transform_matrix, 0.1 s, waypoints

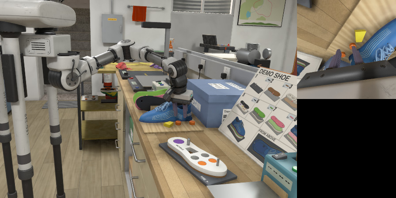R 748 47 78, 14 26 -95, -89 46 -1, 34. Base. Camera 626 -1043 445, -2 96 -27, 100 4 4
matrix: -0.434 -0.889 0.145 0.748 -0.851 0.457 0.260 0.047 -0.297 -0.010 -0.955 0.078; gripper: 0.034
base: 0.000 0.000 0.000

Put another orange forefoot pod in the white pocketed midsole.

matrix: -0.440 -0.886 0.146 0.744 -0.844 0.463 0.270 0.083 -0.307 -0.005 -0.952 0.070
